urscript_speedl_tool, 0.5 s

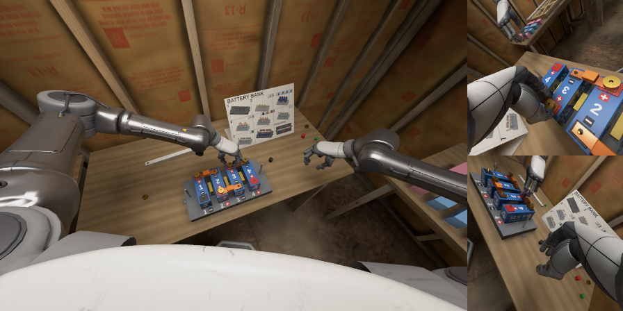R 340 568 348, 0 100 1, -78 -1 63, 29, tips 15 28 134, 26 73 135, 7 73 135, -11 44 71. L -20 620 389, -2 100 0, -100 -2 7, 28, tips 15 -29 134, 26 -73 136, 7 -72 135, -11 -43 71. Base. Head 5 55. Camera 761, 0 82 57, 100 0 0

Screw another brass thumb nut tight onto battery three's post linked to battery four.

speedl(in_tool([0.001, 0.001, 0.000, 0.00, 0.00, 0.00]), a=5) # right
rq_move(185) # right
set_thumb([0.000, 0.000, 0.000]) # right
set_index([0.000, 0.000, 0.000]) # right
set_middle([0.000, 0.000, 0.000]) # right
set_ring([0.000, 0.000, 0.000]) # right
speedl(in_tool([-0.001, 0.001, -0.001, 0.01, 0.01, -1.88]), a=5) # left
rq_move(188) # left
set_thumb([0.000, 0.000, 0.000]) # left
set_index([0.000, 0.000, 0.000]) # left
set_middle([0.000, 0.000, 0.000]) # left
set_ring([0.000, 0.000, 0.000]) # left
set_base([0.000, 0.000, 0.000])
set_head([0.00, 0.00])
